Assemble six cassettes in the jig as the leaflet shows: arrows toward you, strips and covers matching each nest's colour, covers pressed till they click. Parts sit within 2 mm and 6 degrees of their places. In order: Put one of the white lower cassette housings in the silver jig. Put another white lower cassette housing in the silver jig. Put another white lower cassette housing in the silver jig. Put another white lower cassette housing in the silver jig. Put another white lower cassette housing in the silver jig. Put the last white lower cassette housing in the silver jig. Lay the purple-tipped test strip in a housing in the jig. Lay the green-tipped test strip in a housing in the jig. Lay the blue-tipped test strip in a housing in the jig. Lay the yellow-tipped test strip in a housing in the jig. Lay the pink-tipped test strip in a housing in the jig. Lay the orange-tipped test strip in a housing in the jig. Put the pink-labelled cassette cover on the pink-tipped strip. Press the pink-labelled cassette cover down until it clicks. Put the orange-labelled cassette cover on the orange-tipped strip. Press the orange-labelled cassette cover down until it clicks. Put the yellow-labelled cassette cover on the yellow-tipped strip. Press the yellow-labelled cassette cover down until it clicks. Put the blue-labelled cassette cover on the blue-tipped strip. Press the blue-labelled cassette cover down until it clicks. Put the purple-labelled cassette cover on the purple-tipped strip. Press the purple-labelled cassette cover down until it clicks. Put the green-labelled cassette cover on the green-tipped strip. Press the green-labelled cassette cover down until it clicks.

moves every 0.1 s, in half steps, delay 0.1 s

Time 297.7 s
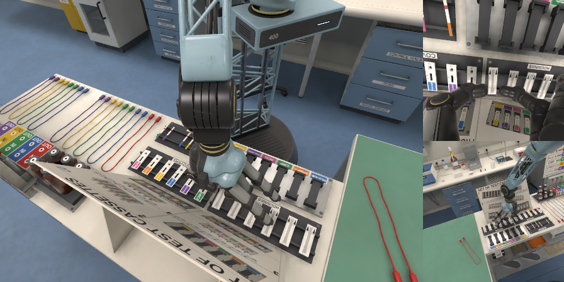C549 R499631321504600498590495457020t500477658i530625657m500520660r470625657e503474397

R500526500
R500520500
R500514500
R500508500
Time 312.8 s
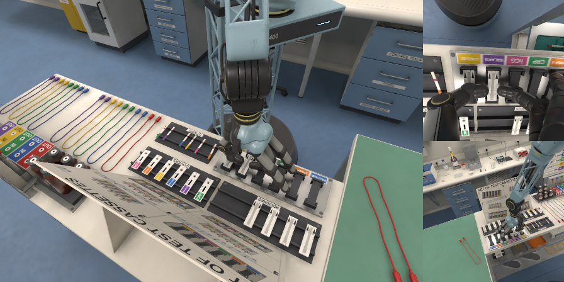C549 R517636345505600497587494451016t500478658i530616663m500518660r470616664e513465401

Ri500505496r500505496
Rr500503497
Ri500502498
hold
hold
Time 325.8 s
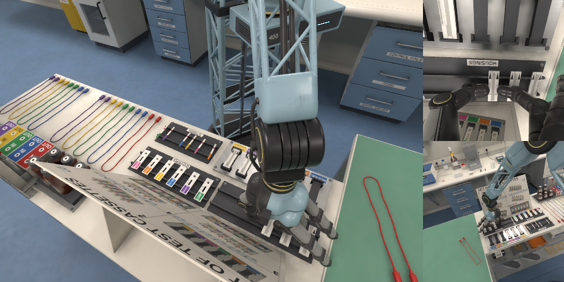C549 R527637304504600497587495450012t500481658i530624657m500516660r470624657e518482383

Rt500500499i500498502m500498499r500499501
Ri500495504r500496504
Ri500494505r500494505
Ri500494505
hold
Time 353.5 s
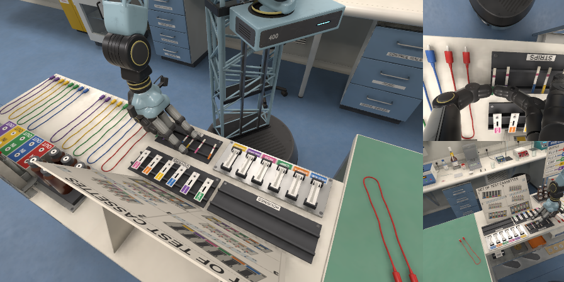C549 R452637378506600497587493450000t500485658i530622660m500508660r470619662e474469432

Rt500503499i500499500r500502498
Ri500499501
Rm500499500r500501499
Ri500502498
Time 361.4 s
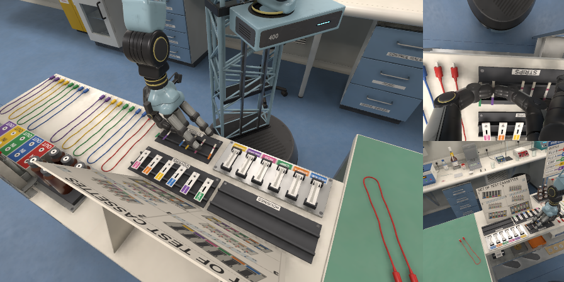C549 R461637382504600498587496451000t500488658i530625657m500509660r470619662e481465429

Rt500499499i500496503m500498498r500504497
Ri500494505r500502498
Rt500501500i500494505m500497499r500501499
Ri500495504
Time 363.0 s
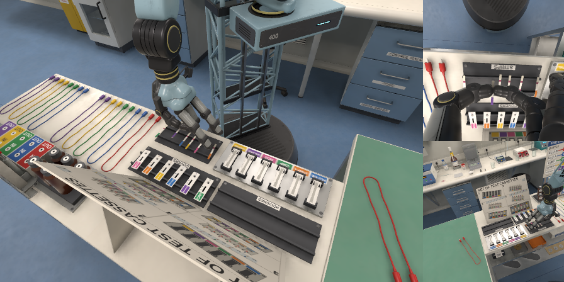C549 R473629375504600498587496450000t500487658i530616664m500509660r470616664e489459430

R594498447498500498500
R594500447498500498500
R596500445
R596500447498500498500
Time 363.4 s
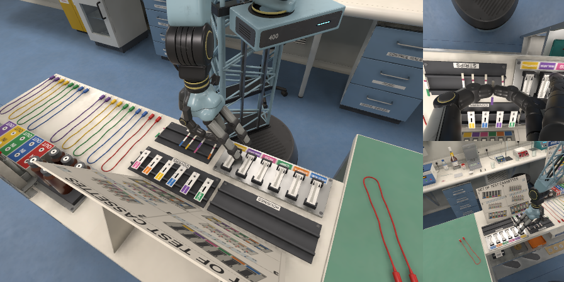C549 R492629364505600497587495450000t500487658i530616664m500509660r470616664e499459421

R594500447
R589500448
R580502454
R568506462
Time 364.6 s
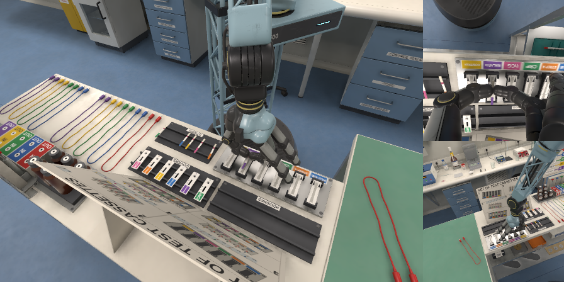C549 R519632348506600496586493450000t500487658i530616664m500509660r470616664e514461406

R500514502
R500518500
R500514500
R500510500
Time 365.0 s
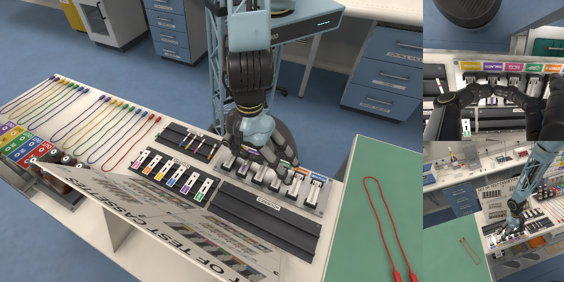C549 R519634348506600496587493450000t500487658i530616664m500509660r470616664e513463405

R500506500
hold
hold
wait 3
Rt500501500i500504497m500500499r500504497
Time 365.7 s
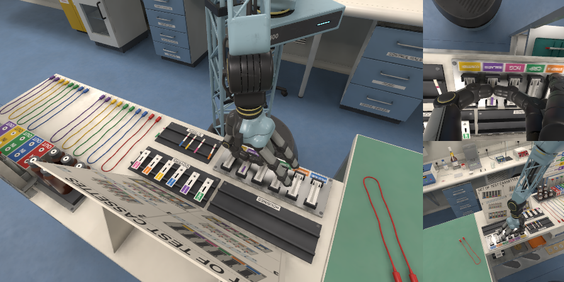C549 R519636348506600496587493450000t500487658i530616664m500509660r470616664e513464403

Rt500499500i500506495m500501500r500507495
Rt500496500i500507494m500504500r500507494
Rm500505500r500504496
Ri500503497r500504496
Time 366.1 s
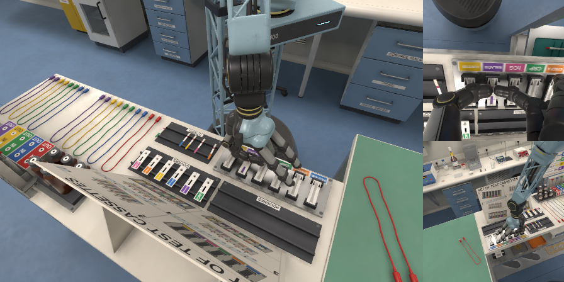C549 R519636348506600496586493450002t500486658i530622659m500511660r470621660e513464403

R500502500i500502498r500505496
hold
hold
hold
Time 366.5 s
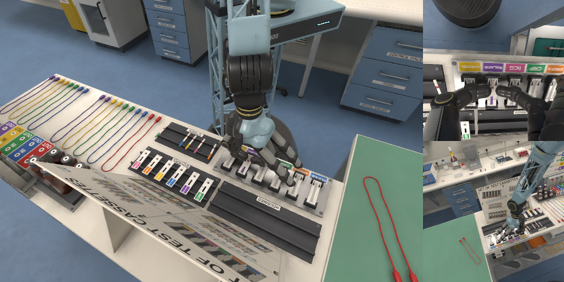C549 R519636348506600496586493450007t500484658i530624657m500514660r470624658e513464403

R500492502
R498484502
R484472507
R469466514
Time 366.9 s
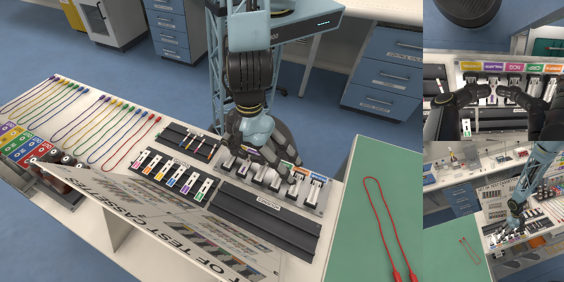C549 R519634349506600496587493450007t500484658i530624657m500514660r470625657e513463405

R441474529
R418488543
R403498548
R399500548
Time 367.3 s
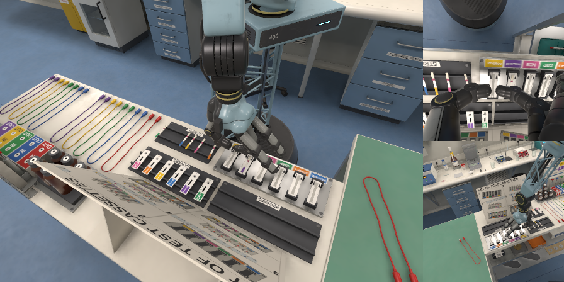C549 R506629355506600496587493450007t500484658i530624657m500514660r470625657e507459413

R401500548
R401500550500500498500
R401500550
R401500550
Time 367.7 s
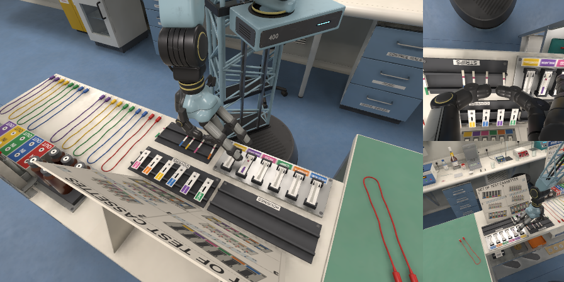C549 R485629366507600496586492450007t500484658i530624657m500514660r470625657e495460422

R403500548
R403500548
R414502544500500500500
R430506535
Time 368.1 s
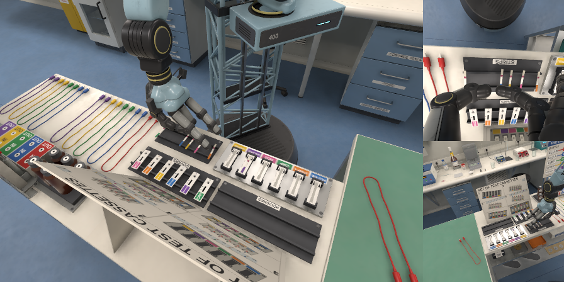C549 R465629376508600496586491451007t500484658i530624657m500514660r470625657e484461432

R453512521
R475516513500500502500
R491512504
R498504502
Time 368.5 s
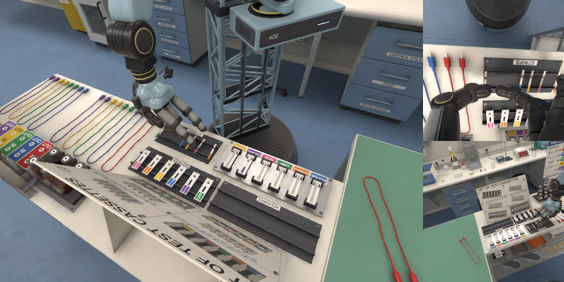C549 R457632380508600496587491451007t500484658i530624657m500514660r470625657e478464437

hold
hold
hold
R500508500
R500518500
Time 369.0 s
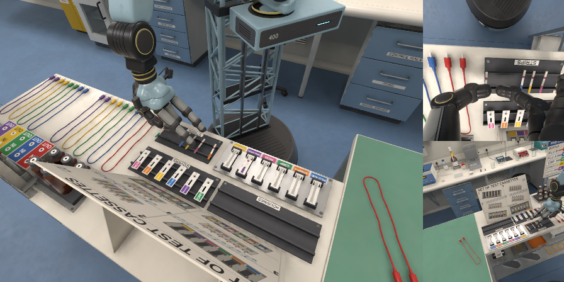C549 R456632380507600496587491451007t500484658i530624657m500514660r470625657e478464436

R502522500
R502518498
R502512500
R500508500
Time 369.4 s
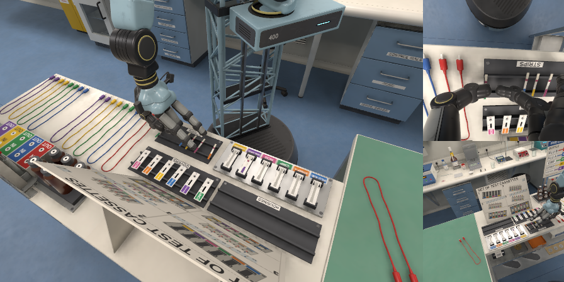C549 R457636380508600496587491451007t500484658i530624657m500514660r470625657e476466434

hold
hold
R500502500
Rt500499501
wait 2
R506502499t500499502
R513502496
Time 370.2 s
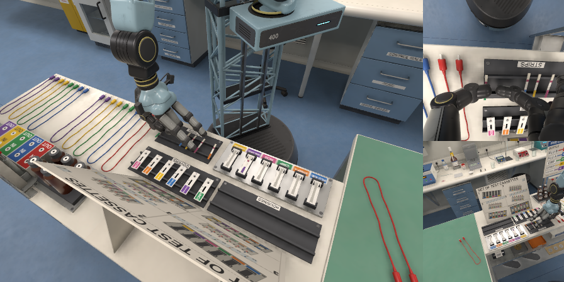C549 R457637380507600496587492451007t500484657i530624657m500514660r470625657e476467434

R517502495
R517502495t500499502
R515504497
R515504497
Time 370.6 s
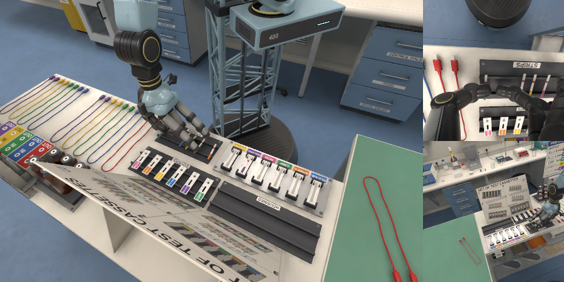C549 R459636379507600496587492451007t500484658i530624657m500514660r470625657e477466432

R511504498
hold
hold
R502498500
R502488502
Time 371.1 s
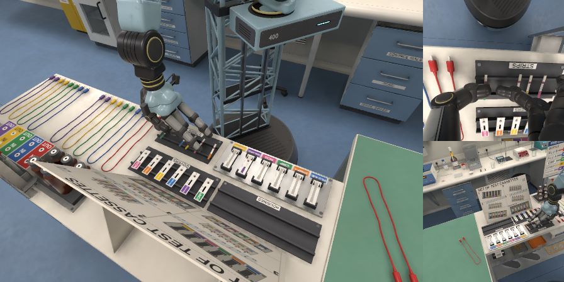C549 R461636378507600496587492451007t500484658i530624657m500514660r470625657e478466432

R496476511500504500500t500499501
R490468520502506502500t500500499
R490482522502506502500t500501499
R493502517
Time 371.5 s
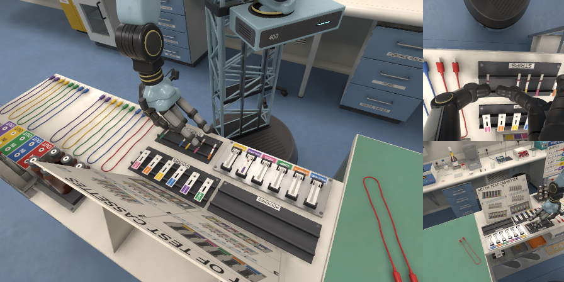C549 R460632381506600496586493449008t500483659i530624657m500514660r470625657e480463435

R496508511
hold
hold
hold
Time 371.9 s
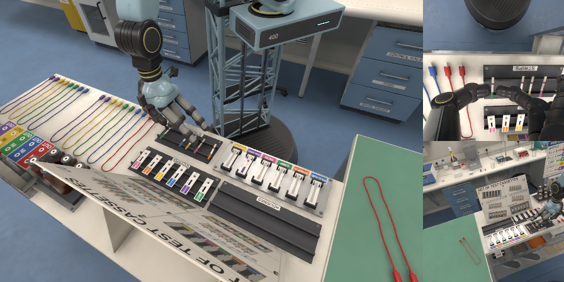C549 R459633383506600496585493448007t500483658i530624657m500514660r470625657e480463436

hold
R500510500
R500520500
R500522500
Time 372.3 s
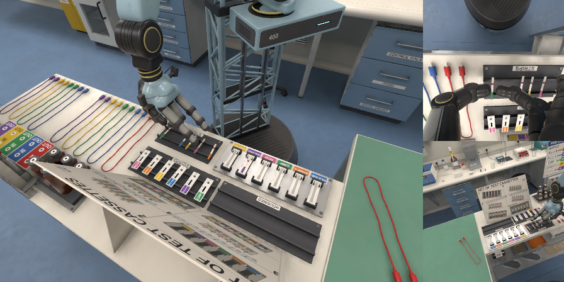C549 R459633383506600496585493448007t500483658i530624657m500514660r470625657e480463435

R500518500
R500510500
R500508500
hold
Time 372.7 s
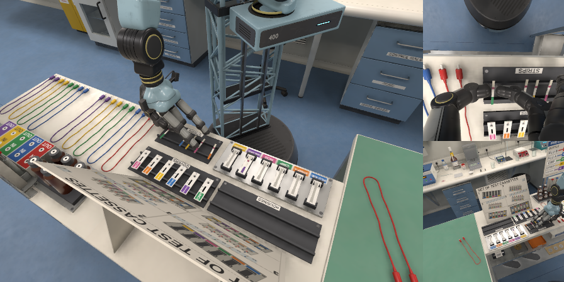C549 R459637383506600496585493448007t500484658i530624657m500514660r470625657e478465433

hold
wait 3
Rt500503500m500497500
Rt500504500m500495500
Rm500495500
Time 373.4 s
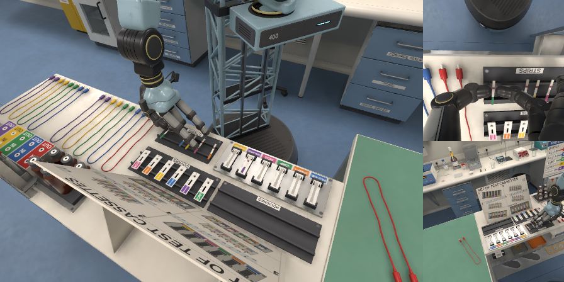C549 R459637383506600496585493448006t500484657i530624657m500514660r470625657e478465433

Rt500504501m500495500
hold
Rt500499501m500499500
Rt500499499i500497503m500498498r500498502
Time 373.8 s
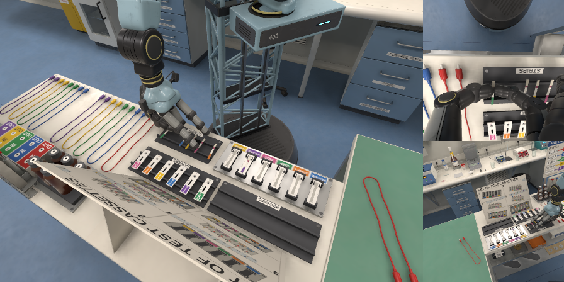C549 R459637383506600496585493448000t500488658i530624657m500509661r470625657e478465433

Ri500496504r500496503
Rt500501500i500495505m500497499r500496503
Ri500494505r500496503
Ri500497502r500495504
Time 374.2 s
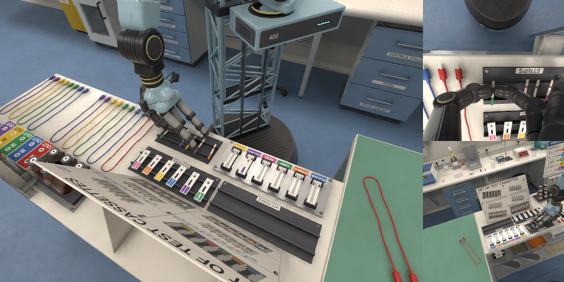C549 R459637383506600496585493448000t500488657i530620661m500509660r470621660e478465433

Ri500499500
Ri500498501
hold
hold
R500500500
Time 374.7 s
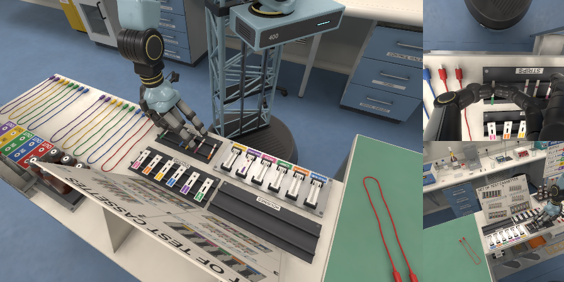C549 R459637383506600496585493448000t500488658i530616664m500509660r470616664e478465433

R500492500
R506478499r500499501
R516460493
R537458479
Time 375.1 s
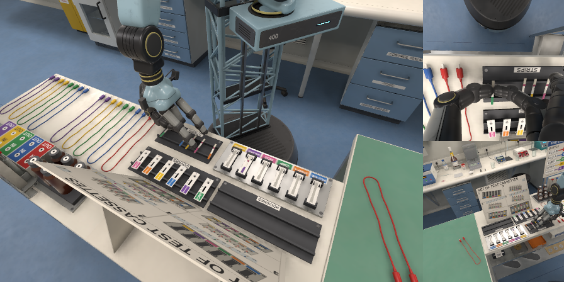C549 R459634383506600496585493448000t500488658i530616664m500509661r470616664e479464434

R566472462
R587490450
R596498445
R596498445500498500500
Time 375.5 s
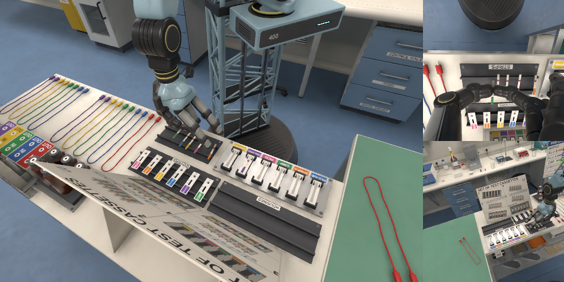C549 R473629375506600496585493448000t500488658i530616664m500509661r470615665e488460431

R597498443
R598500444500498498500
R598502446500496498500
R596500445
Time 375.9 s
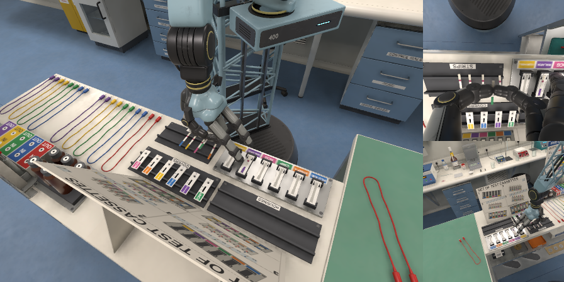C549 R493629363506600497586493449000t500488658i530616664m500509661r470615665e498459421

R596500445
R596500445
R596500445498498500500
R596498445
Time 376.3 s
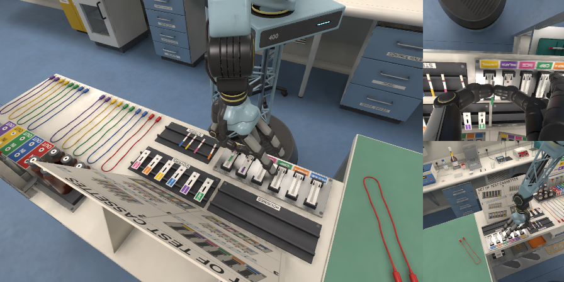C549 R513629352506600497586494450000t500488658i530616664m500509661r470615665e509459411

R598500446
R591502448500498498500
R580504456
R557506468
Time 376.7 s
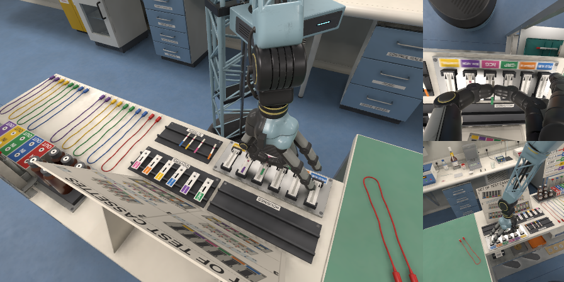C549 R532630341506600497587493451000t500488658i530616664m500509661r470615665e521461403

R536512481
R516514489
hold
R500502500
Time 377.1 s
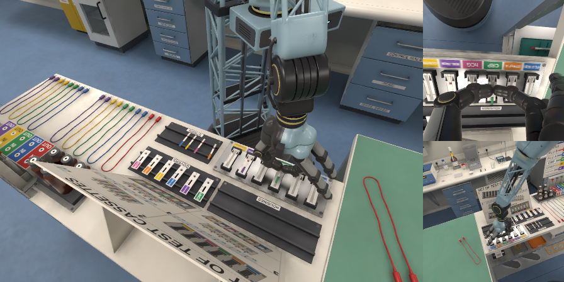C549 R539632337506600497587493451000t500488658i530616664m500509661r470615665e525464398

hold
hold
hold
R500506500
R500512502
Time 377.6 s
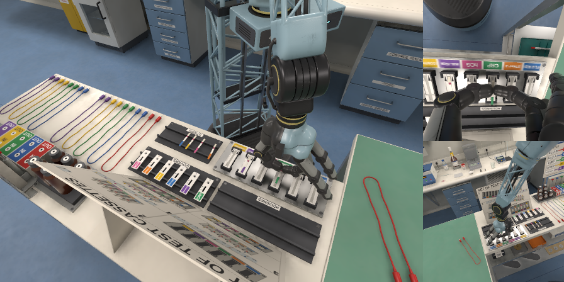C549 R539632337506600497587493451000t500488658i530616664m500509661r470615665e525464398

R498516502
R498512500
R500508500
R502506500
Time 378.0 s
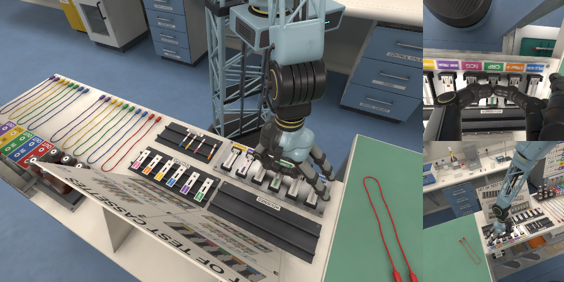C549 R539635337506600497587493451000t500488658i530616664m500509661r470615665e525466396

hold
R500502500
hold
hold
hold
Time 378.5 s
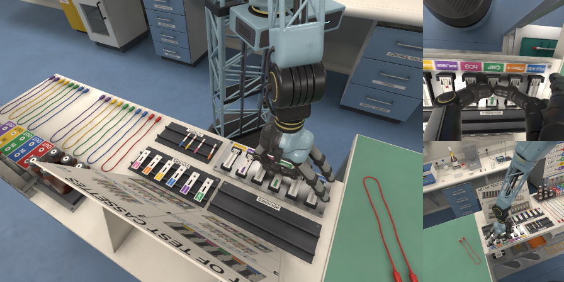C549 R539636337506600497587493451000t500488658i530616664m500509661r470615665e525466396

Rt500501500i500504497m500499499r500504496
Rt500499500i500507495m500501500r500507495
Rt500496500i500507494m500504500r500507494
Rt500495500i500504496m500505500r500505496
Rt500497500i500503498r500503497
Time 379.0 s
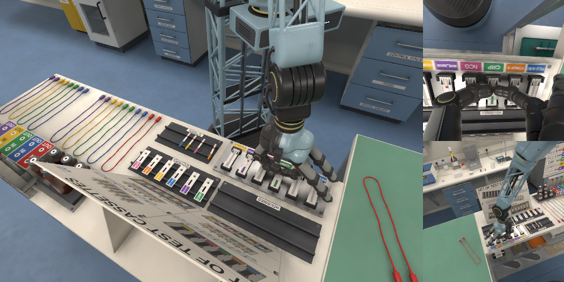C549 R539636337506600497587493451000t500487658i530622660m500510661r470621660e525466396

Rr500502498
hold
hold
Rm500500499
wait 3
R500492500
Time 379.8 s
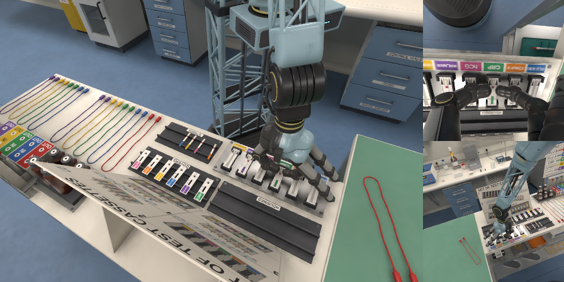C549 R539636337506600497587493451007t500484658i530625657m500514660r470624657e525466396

R498484502
R484472509
R466466520
R436474536
